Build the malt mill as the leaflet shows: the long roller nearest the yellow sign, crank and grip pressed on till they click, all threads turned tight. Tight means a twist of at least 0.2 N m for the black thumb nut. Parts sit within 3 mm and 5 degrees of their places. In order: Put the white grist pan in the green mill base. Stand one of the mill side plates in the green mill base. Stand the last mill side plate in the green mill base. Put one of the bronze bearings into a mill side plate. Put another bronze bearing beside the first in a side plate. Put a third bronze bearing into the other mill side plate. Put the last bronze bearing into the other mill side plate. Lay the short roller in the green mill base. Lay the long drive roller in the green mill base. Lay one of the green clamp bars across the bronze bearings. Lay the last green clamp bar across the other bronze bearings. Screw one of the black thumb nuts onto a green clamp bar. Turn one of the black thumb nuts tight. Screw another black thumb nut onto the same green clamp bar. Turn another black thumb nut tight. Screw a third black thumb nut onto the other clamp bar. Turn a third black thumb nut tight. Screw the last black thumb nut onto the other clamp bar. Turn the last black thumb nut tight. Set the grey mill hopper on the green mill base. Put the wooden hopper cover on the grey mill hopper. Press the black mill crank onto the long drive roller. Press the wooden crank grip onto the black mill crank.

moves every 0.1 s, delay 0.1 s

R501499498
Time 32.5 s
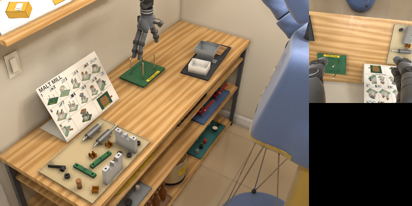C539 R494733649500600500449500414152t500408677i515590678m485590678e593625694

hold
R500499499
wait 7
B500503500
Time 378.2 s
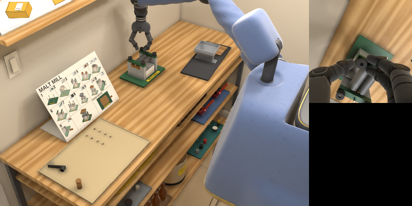C539 R482787742500600500600500500027t500474677i515524678m485524678e566668670

R501498497500452500500
R501498497500452500500
R502499497500455500500
R502498497500471500500
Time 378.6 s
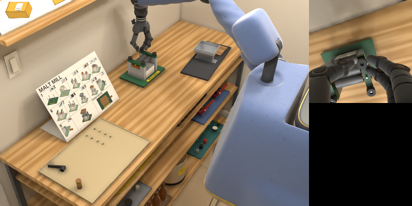C539 R483787741500600500575500566027t500474677i515524678m485524678e566668670

R501498498500489500500
hold
hold
Rt500504500i500496500m500498501
Rt500505500i500494500m500496501e496513502
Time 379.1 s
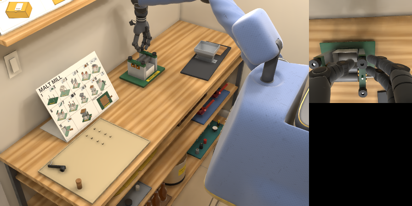C539 R483787741500600500562500579027t500474677i515524678m485524678e567668670

Rt500505500i500494500m500496500
Rt500505500i500499500m500494500
Rt500502499i500498499m500498499
Rt500504498i500495498m500497499
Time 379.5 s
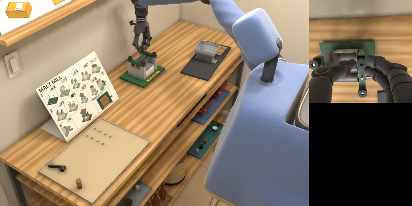C539 R483788741500600500562501578017t500479677i515519679m485519678e567669671

R500499498500502500500t500505498i500493498m500497499
R500498498500518500500t500506498i500493498m500496499e496518503
R500498499500536500500t500507497i500492497m500495498
R501499500500547500500t500507497i500491496m500493497
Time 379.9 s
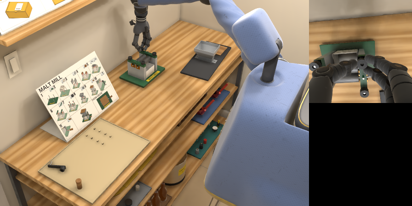C539 R483787741500600500570500571014t500482676i515519678m485518678e568671672

R500498499500552500500t500508496i500491496m500493497
R501498499500549500500t500510496i500490496m500493497
R501498499500545500500i500490497
R501497500499544500500e490512498
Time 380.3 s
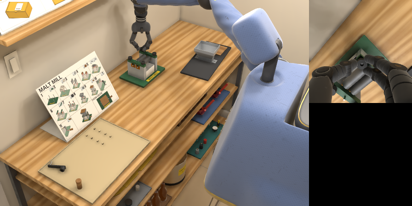C539 R482788742500600500600500507012t500482675i515518677m485516677e569678674

R501497500499547500500
R502498499500550500500
R502498500500551500500
R503497500500550500500
